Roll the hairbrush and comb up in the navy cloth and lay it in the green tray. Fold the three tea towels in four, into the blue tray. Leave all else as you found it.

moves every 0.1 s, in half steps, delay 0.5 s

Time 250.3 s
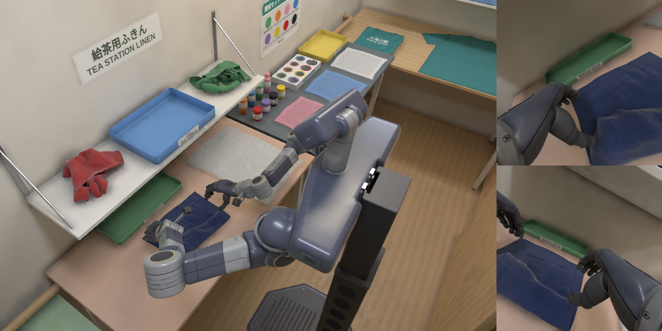C546 R467798486458591499425466556051t515514625i521580625m504579625r487580622l472582610e555760537 L425803449509598518580503440084t515503624i521404626m504403626r487403621l473404606e453715356

L536496497513502512500
L533498498509502510500
L529498499508500508500
L522498500506500507500
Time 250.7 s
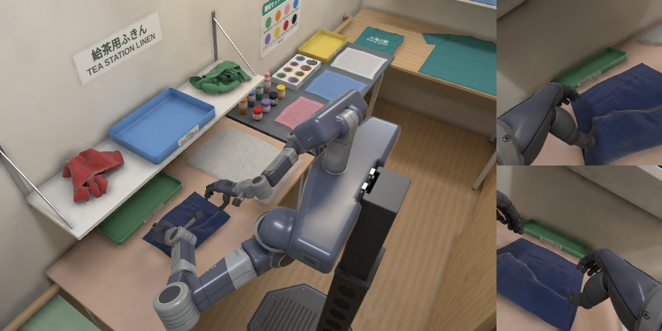C546 R467798486458591499425466556051t515514625i521580625m504579625r487580622l472582610e555760537 L431800449498596529579519442085t515503624i521404626m504403626r487403621l473406607e461731343

L515500500505502504500
hold
L504500500500500500500
hold
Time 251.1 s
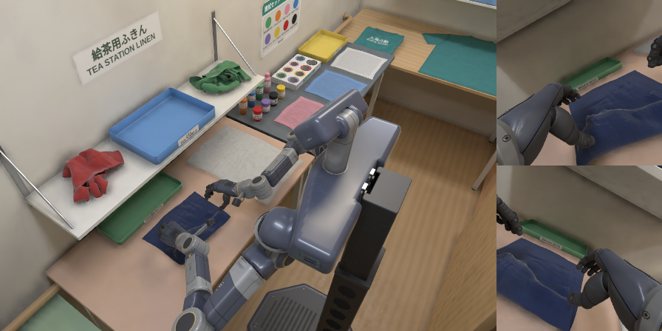C546 R467798486458591499425466556051t515514625i521580625m504579625r487580622l472582610e555760537 L438799448490592538576532443085t515503624i521404626m504403626r487403621l472403606e471744337

hold
hold
Lt500501500i499498500m500506499r500501500
Lt500504500i497495500m500525492r500517498l501508503
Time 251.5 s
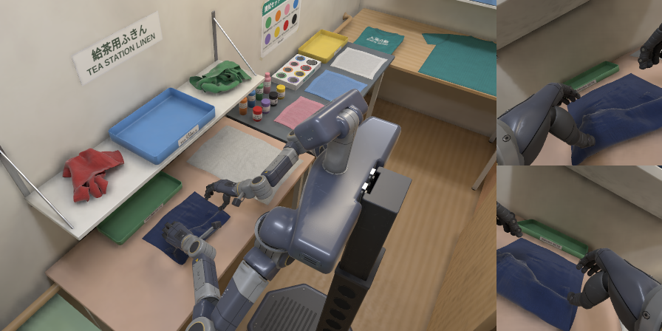C546 R467798486458591499425466556051t515514625i521580625m504579625r487580622l472582610e555760537 L439799448489591540575534444085t515503624i521404626m504403626r487403621l472403606e474747336

Lt500507499i496493498m501545473r501545483l504534502
Lt500507499i496494498m501541458r502552458l507556481
Lt500505499m499525463r503534453l505546456
Li498493497m500510477r501511469l502520455
Li498495498m501502494l500502477
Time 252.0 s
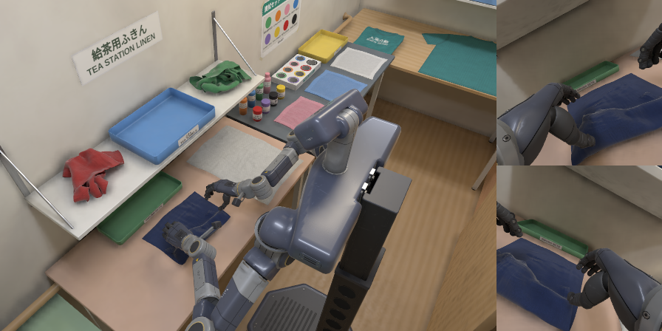C546 R467798486458591499425466556051t515514625i521580625m504579625r487580622l472582610e555760537 L440799449489591540575534444083t515505624i520401626m504413624r487408621l472405607e474747336

Lm501501495r500500498l500499492
Lr501500498l500499497
Rt500498500i499504501m500495498r500499500 Ll500499497
Rt500490501i498512502m500482489r501485494l501496500 Lr500500498
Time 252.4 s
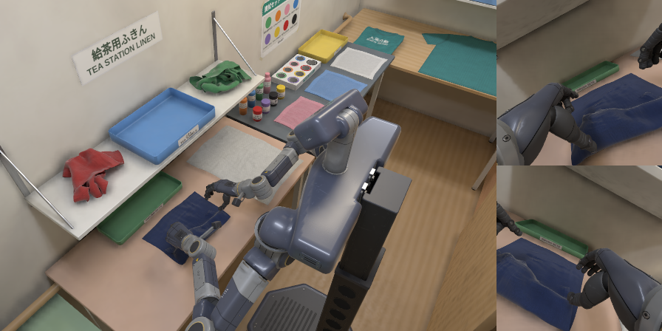C546 R467798486458591499425466556051t515514625i521580625m504579625r487580622l472582610e555760537 L440799449489591540575534444070t515512623i516398625m506456578r490460572l478462565e474747336

Rt500481500i496520500m501470471r502466477l504474492 Lr500500497l501500499
Rt500478498i495519497m502472459r502465458l507458472
Rt500484498i496513497m502486466r500480458l504467457 Lr500500498
Ri498506498m501495481r500494473l502486461
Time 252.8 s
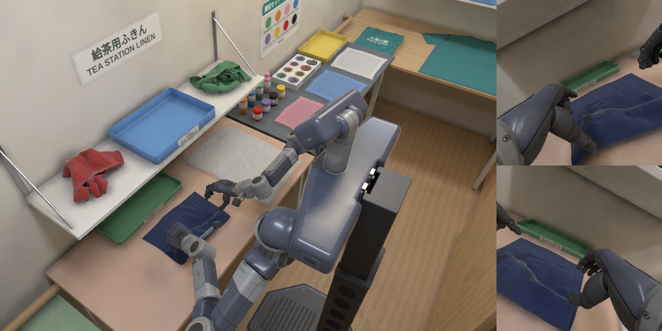C546 R467798486458591499425466556051t515514625i521581625m504578625r487580622l472582610e555760537 L440799449489591540575534444070t515512623i515397624m506457574r490460569l478461560e474747336

Rm500499492r501499490
Rm500499496r501500497
Rr501500498l501501497
Rt500505501i500496501r500500496 Lt500499501i500502501
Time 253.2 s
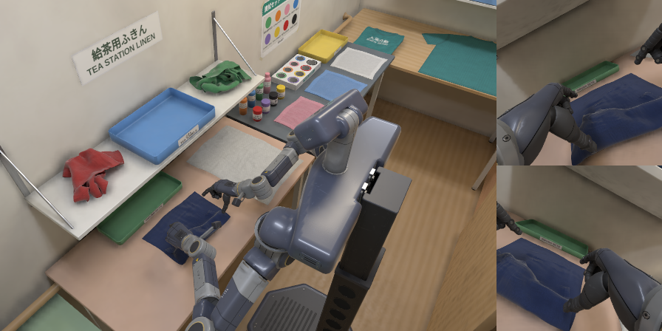C546 R467798486458591499425466556069t515490624i515604624m506545583r489541580l479540582e555760537 L440799449489591540575534444071t515512623i515396624m506457574r490460567l479461559e474747336

R498500504503496499500t500514502i500484502 L497498501499504502500t500490501i500510501
R495498507506490496500t500515501i500483502 L492498503496508505500t500488501i500512501
R491498511511484494500t500512500i500486500 L487498505492516510500t500487501i500512500
R487500516516480493500t500510500i500489500 L480498507488522513500i500510500
R483500519516478492500t500512500i500489500e491454522 L477498508488524514500i500511500
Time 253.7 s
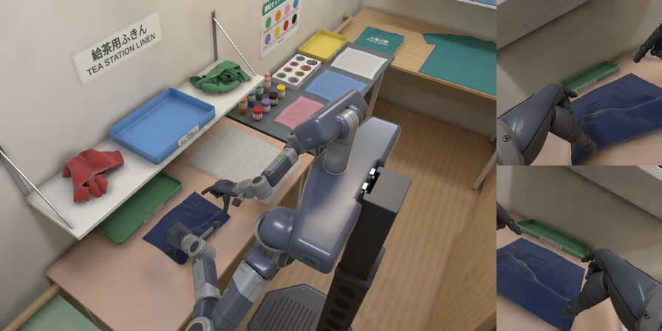C546 R467798486458591499425466556070t515489623i515604624m506543574r490540568l479539560e555760537 L440799449489591540575534444070t515512623i515397625m506457574r490460566l479461559e474747336

R484498517516476492500t500513500i500488500e489450521 L476498510488524514500t500497498i500511500
R485498515518476494500t500510500i500488500e488452519 L477498508488524514500t500492499i500511499
R484500517518476494500t500509500i500489500 L477498508488524514500t500489500i500512500
R484500517516476492500t500509500i500495500 L477496508488524514500t500488500i500510500
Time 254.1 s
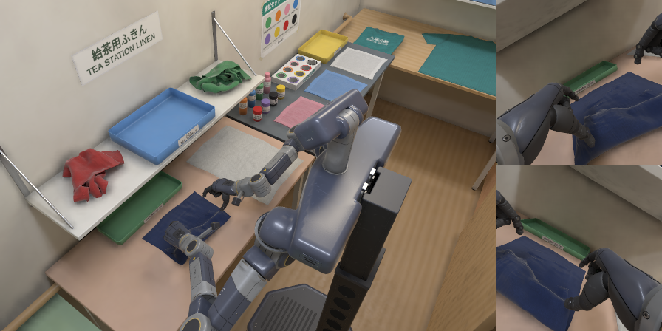C546 R465798488461592501419465547045t515505625i515586625m506543574r490540567l479539559e554755540 L437799449488592537568535436049t515498627i515411626m506457574r490460566l479461559e468739338

R484500517516476492500t500501499i500497499 L477498508488524514500t500489500i500504500
R485500515518476492500t501508498i501489497m500500499r500500498l500500499 L476498510488524514500t500490500i500503500
R485502515518476492500t500503500i500499500m500501500r500500499l500500501 L478496511488524514500i500501500
R485502515516476492500t501507499i501495499m500500499l500499500e478448502 L479498509488524514500t500495499i501509498m500500499r500500499l500500499
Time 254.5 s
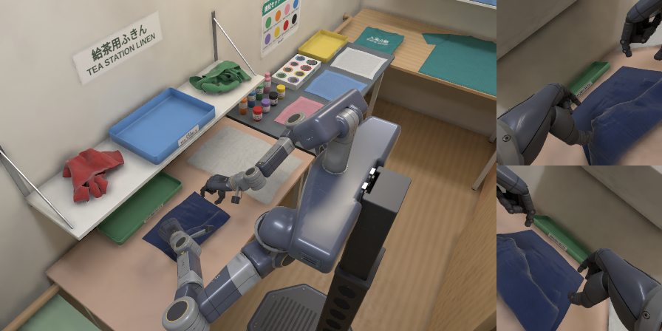C546 R461798492466594507410465527024t515519625i515571626m506543574r490540566l479539559e551744544 L431799451484594530551534421035t515491624i515425625m506457574r490460566l479461559e461727344

R485500515516476492500t499498501i499504502m500500501e477446499 L479498509489524515500t500497500i500501500m500499500l500500501
R485500515516474493500t500502500i500499500e481448499 L479498509490524513500t500495499i500505499l500501500
R485502515513474495500t499498501i499504501r500500501l500500501e484450498 L479498509489524511500t500501501i499497501m500500501l500500501
R485504515511474494500 L479502509489526511500t500498500i500502500
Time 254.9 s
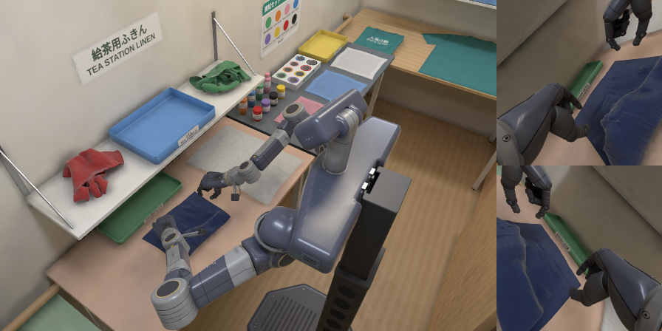C546 R458798496470594514405469505011t515526624i516562624m506543574r490540566l479539559e548734546 L425799453479595525531531410018t515478624i515432626m506457574r490460566l479461559e455717352

R485506515511472494500t500499500 L481504509492526510500t500499500i500497500r500500501
R485508515509472495500 L479506509492526508500t500499500i500498500
R485510515509472495500 L479510509491528507500
R486512514509470495500 L479512509491528507500
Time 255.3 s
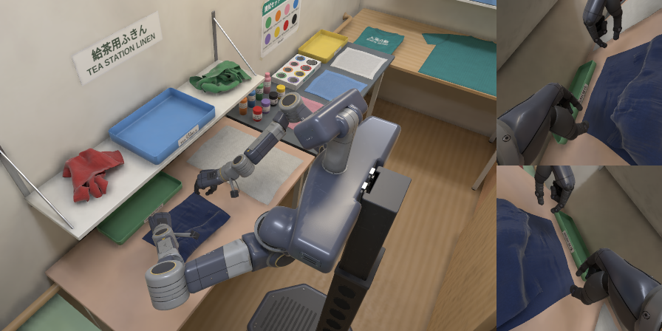C546 R454799500473594520404476483010t515528624i516564625m506543574r490540566l479538559e544723546 L420799455473594521511525404011t515473624i516437625m507456574r490460566l479461560e452710360

R485514515509472495500 L479514509492526508500
R485516515509472495500 L481516509492526508500
R486518514509472495500 L480518511492528508500
R486518514510472496500 L480518511492528508500e491534533
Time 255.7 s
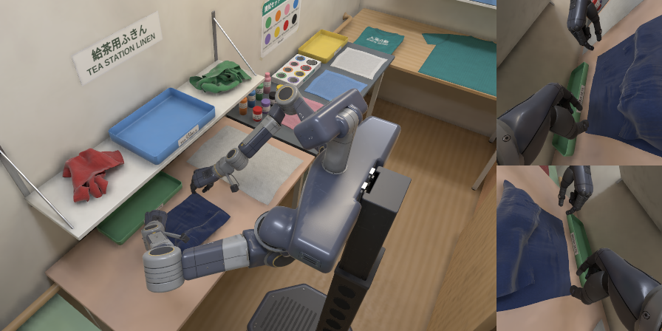C546 R450801504473594521409482461012t515527624i515566626m506544574r490540566l478539560e539713543 L415800457471594520489518402012t515473624i516435625m507457574r490460566l479461560e449708368

R485518515510472496500 L481520509491526507500e492542529
R488518514509474495500 L482520508492524508500e494540530
R489516511507476494500e473508476 L485518509493522506500e495540528
R492512508506482496500e482514486 L488512508496518505500
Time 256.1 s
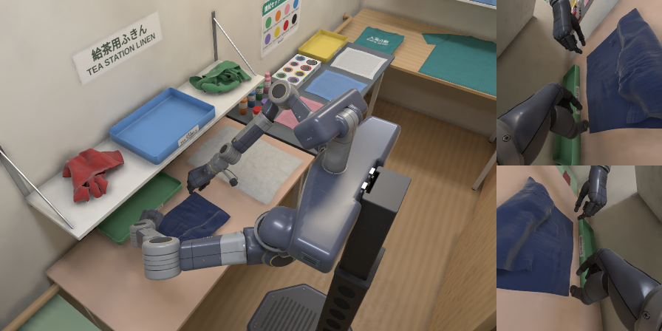C546 R446805507472593522420489441012t515527624i515566626m506544574r490540566l478539560e531706537 L410804459470593521468511406012t515473624i515434625m507457575r490460566l479461560e447711375

R497510507505488498500e492514494 L494508504497512503500
R498506504503492499500 L499504502497506503500
hold
hold
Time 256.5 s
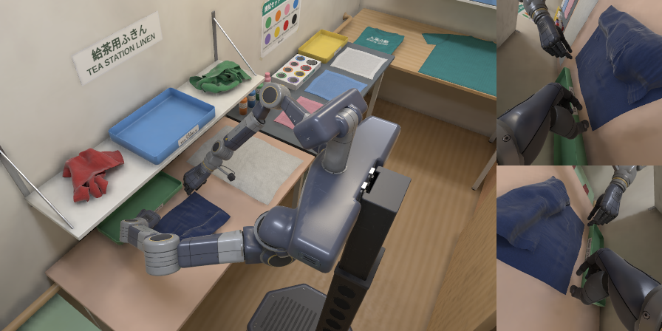C546 R442809511471593522434497425012t515527624i515566626m506544574r490540566l478539560e524705530 L405809461469593521450503414012t515473624i515434625m507457575r490460566l479461560e446719381

hold
R503502499 L500500500
R503504499 L500504500
R502508501e504516506 L502508501
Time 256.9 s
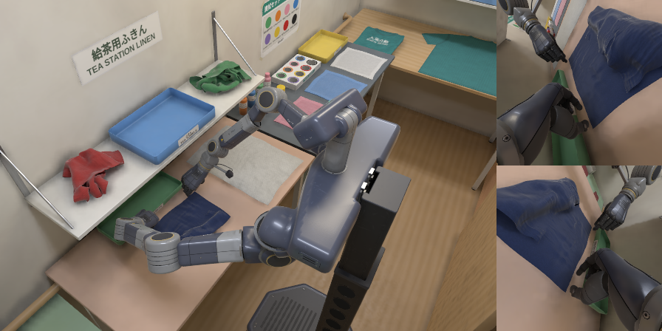C546 R441811512470593522440500420012t515527624i515566626m506544574r490540566l478539560e523706530 L403811463469593521443500418012t515473624i515434625m507457575r490460566l479461560e446721384

R502510501 L500510500500502500500
R504512500 L500510500
R503510499 L502510501
R503508499e500520504 L502510501502502501500
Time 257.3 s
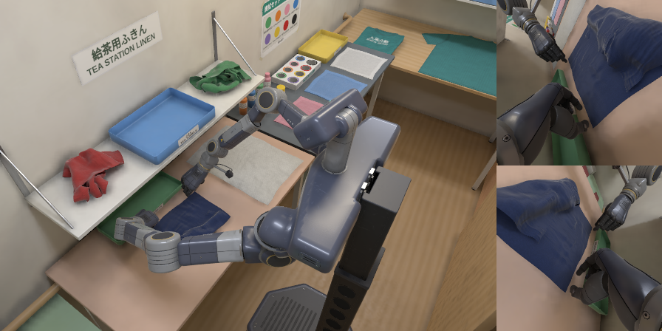C546 R441811512470593522440500420012t515527624i515566626m506544574r490540566l478539560e523707530 L403811462469593521443500418012t515473624i515434625m507457575r490460566l479461560e446722384

R503508499e506518507 L502508501
R502506501e503514503 L502506501
R502504501e501514503
Re502506501 L503500499
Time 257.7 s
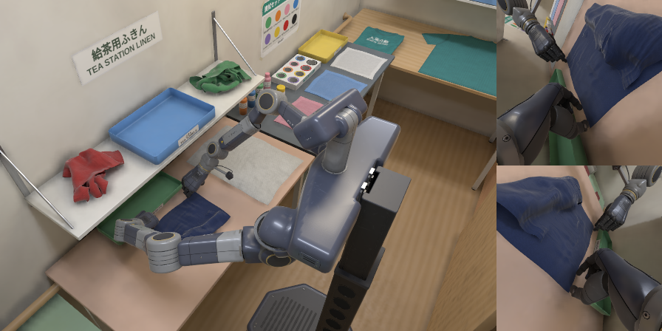C546 R441814512470593522440500420012t515527624i515566626m506544574r490540566l478539560e523710531 L402814463469593521442500418012t515473624i515434625m507457575r490460566l479461560e446724385

hold
hold
hold
hold
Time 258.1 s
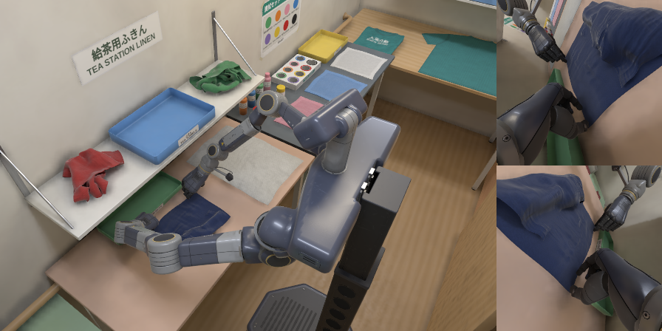C546 R441816512470593522440500420012t515527624i515566626m506544574r490540566l478539560e524713532 L402816463469593522442500419012t515473624i515434625m507457575r490460566l479461560e446726386

hold
R502500501 L502500501
R500502500
R500504500
L502502501
R501504503
hold
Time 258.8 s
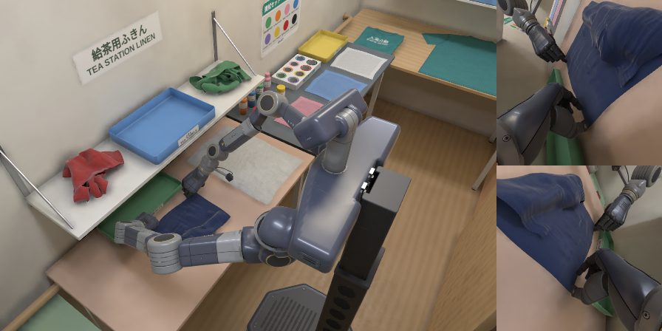C546 R441816512470593522440500420012t515527624i515566626m506544574r490540566l478539560e524713532 L402816463469593522442500419012t515473624i515434625m507457575r490460566l479461560e446726386

Li499499500
L500504500
Lt500499500
hold
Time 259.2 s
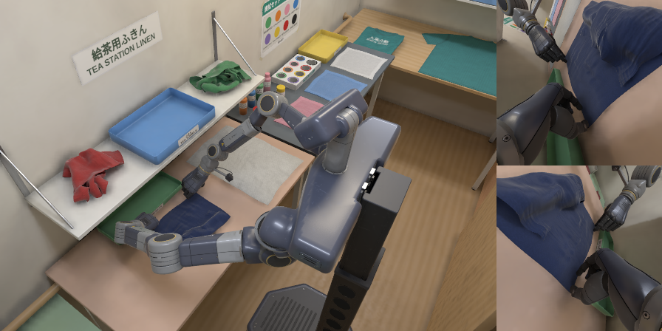C546 R441816512470593522440500420012t515527624i515566625m506544574r490540566l478539560e524714532 L402816463469592522442500419013t515473624i515434625m507457575r490460566l479461560e446727386

R502506501
Ri500502500
Rt500500501
hold
R502506501500500500500 Lt501500500
R501506503
Rt501505500i500497500 Lt501496500i501503500
R500504500t501506499i500496500 L504502502i501504500
R499504497t501507499i500495500 L505504504t500495500
R498504495t501506500i500495500 L505504504t500495500i500505500
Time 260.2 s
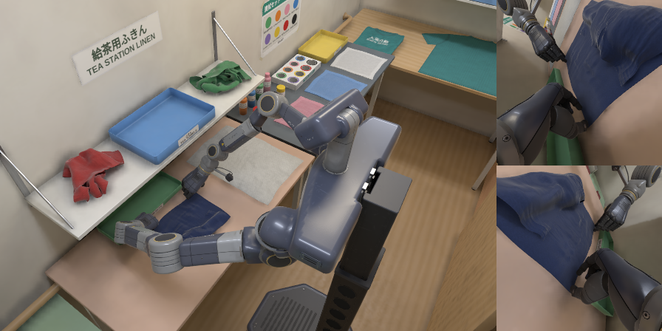C546 R441816512470593523440500420012t514528625i515567625m506544574r490540566l478539560e524714532 L402816463469592522442500419012t514472624i515434625m507457575r490460566l479461560e446727387

R499504497i500495500 L505504504t501495500
R499506497t500504500i500495500 L505502504t501495500i500504500
R497506497t501506500i501495500 L505502504t501495500i501505500
R500506496t501506500i501495500 L507504505t501495500
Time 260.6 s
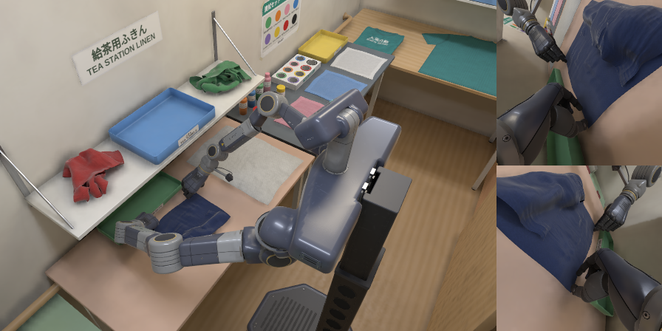C546 R440816511470593522440500420005t515534624i515563625m506543574r490540566l478539560e524714532 L402816464469592523442500419007t514469624i516437625m507457574r490460566l479461560e446727387

R502506496t501505500i501495500 Lt500495500i500505500
R501506498t500507500i500495500 L506504502t500495500i500505500
Rt501505499i501495499 Lt500494500i500505500
Rt502516494i503486494m500500498r500501498l501501498 Lt500494500i501505499
